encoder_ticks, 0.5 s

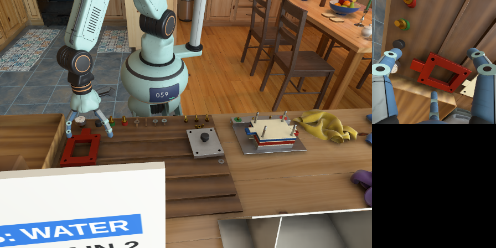R joints 49 30 113 12 34 -39, 283 -344 87, 0 1 -100, 94 -33 0, 140, tips 0 -78 146, 68 39 146, -67 39 146. Torso joints 279. Base. Camera 1040 -329 681, -70 32 -63, 38 92 5
2605,2387,3329,2181,2430,1605,140,0,-78,146,68,39,146,-67,39,146,279,0,0,2048

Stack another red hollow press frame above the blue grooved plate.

2644,2417,3286,2178,2442,1522,141,0,-78,146,68,39,146,-68,39,146,279,0,0,2048
